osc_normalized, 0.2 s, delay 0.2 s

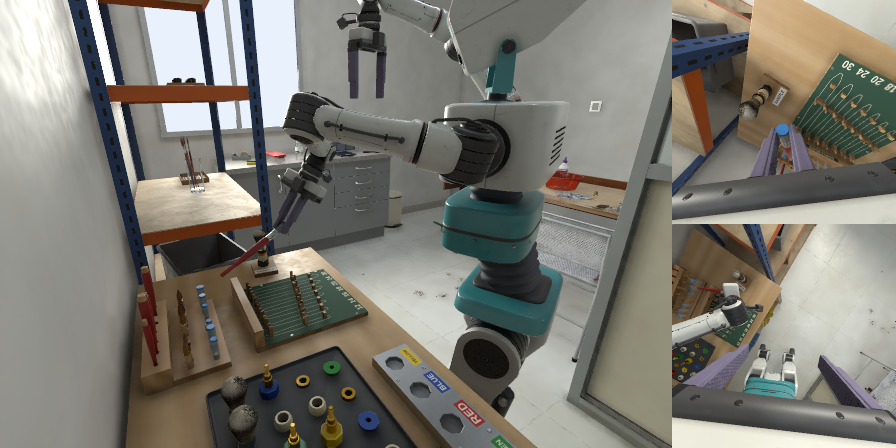R 440 -28 1338, 0 0 -100, 0 -100 0, 128. L 567 238 968, 28 45 -85, -93 -8 -36, 20. Base. Camera -148 869 1316, 59 -73 -34, -78 -62 -2

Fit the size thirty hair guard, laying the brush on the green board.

[0.000, 0.000, 0.000, 0.000, 0.000, 0.000, -1.00, -0.106, -0.074, -0.121, 0.133, 0.099, -0.145, 1.00, 0.000, 0.000, 0.000]
